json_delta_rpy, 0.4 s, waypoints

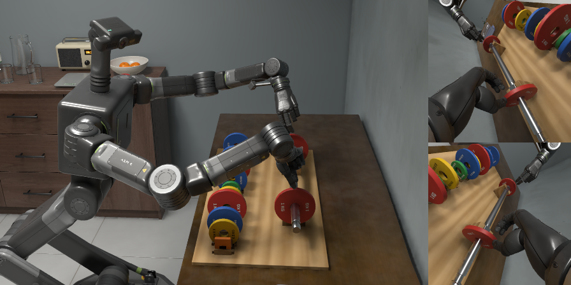R 659 -178 179, 35 3 -94, -5 100 2, 19, tips 15 30 124, 24 64 125, 7 63 125, -10 42 57, -22 41 51. L 654 208 182, 34 -1 -94, 2 100 -1, 19, tips 15 -30 124, 24 -63 125, 6 -63 125, -10 -42 57, -22 -40 52. Base. Camera 615 -1563 951, -12 90 -42, 99 11 -3

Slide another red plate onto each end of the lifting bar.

{"right": {"position": {"x": -135.2, "y": 13.8, "z": 9.1}, "rotation": {"roll": -0.4, "pitch": 0.0, "yaw": -1.3}, "grip": 0.21, "thumb": {"thumb_x": 0.0, "thumb_y": -1.0, "thumb_z": 1.0}, "index": {"index_x": 0.0, "index_y": 0.0, "index_z": 1.0}, "middle": {"middle_x": 0.0, "middle_y": 0.9, "middle_z": -0.2}, "ring": {"ring_x": 0.0, "ring_y": -3.0, "ring_z": 7.1}, "little": {"little_x": 0.7, "little_y": -1.4, "little_z": 7.9}}, "left": {"position": {"x": -132.3, "y": -65.2, "z": 10.5}, "rotation": {"roll": 0.3, "pitch": 0.0, "yaw": 0.9}, "grip": 0.21, "thumb": {"thumb_x": -0.1, "thumb_y": 0.1, "thumb_z": -0.1}, "index": {"index_x": 0.1, "index_y": -0.6, "index_z": -0.3}, "middle": {"middle_x": 0.0, "middle_y": -1.0, "middle_z": 0.0}, "ring": {"ring_x": 0.1, "ring_y": 2.8, "ring_z": 8.3}, "little": {"little_x": 0.8, "little_y": 1.0, "little_z": 6.7}}}
